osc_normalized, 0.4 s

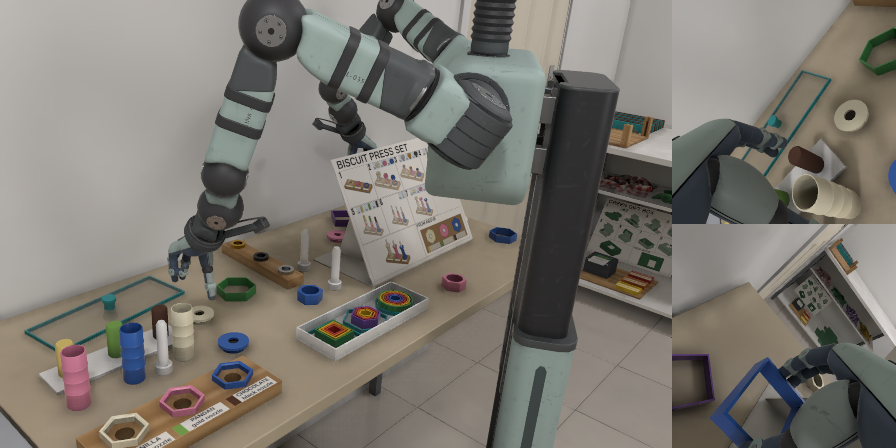R 339 -487 171, 2 0 -100, -51 -86 -1, 60, tips 13 3 104, 20 75 105, 6 75 105, -9 36 47. L 500 195 146, -1 -1 -100, -86 51 0, 81, tips 12 9 104, 20 -87 105, 5 -88 105, -8 -34 55. Base. Camera 65 1129 681, 18 -91 -38, -97 -22 5

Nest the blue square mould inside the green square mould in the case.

[0.188, 0.412, 0.203, -0.004, 0.000, 0.473, -0.11, 0.000, 0.000, 0.000, 0.000, 0.000, 0.000, 0.000, 0.000, 0.000, 0.000, 0.000, 0.000, 0.000, 0.002, 0.000, 0.000, 0.000, 0.000, -1.00, 0.000, 0.000, 0.000, 0.000, 0.000, 0.000, 0.000, 0.000, 0.000, 0.000, 0.000, 0.000, 0.000, 0.000, 0.000]
